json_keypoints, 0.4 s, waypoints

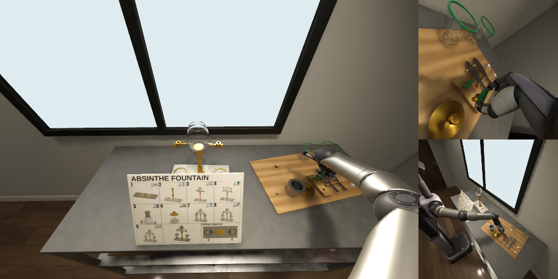R 526 -549 109, -7 -2 -100, 28 -96 1, 15, tips 14 20 104, 14 59 105, 5 38 53, -8 36 47. Base. Head 0 41. Camera 136 -3 688, 76 0 -66, 0 -100 0
{"arm": {"points": [534.1, -546.3, 229.1, 521.2, -532.2, 109.3, 531.0, -566.3, 109.5], "thumb": [13.8, 20.4, 104.2], "index": [14.0, 59.2, 105.4], "middle": [5.3, 37.8, 53.0], "ring": [-8.4, 35.9, 46.6]}, "base": [0.0, 0.0, 0.000], "head": [-0.004, 0.714]}

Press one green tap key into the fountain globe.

{"arm": {"points": [573.1, -398.9, 318.8, 556.1, -397.7, 199.6, 566.6, -415.1, 199.7], "thumb": [15.7, 39.4, 98.3], "index": [15.9, 39.2, 99.3], "middle": [5.3, 37.8, 52.9], "ring": [-8.4, 36.0, 46.5]}, "base": [0.0, -0.1, 0.000]}
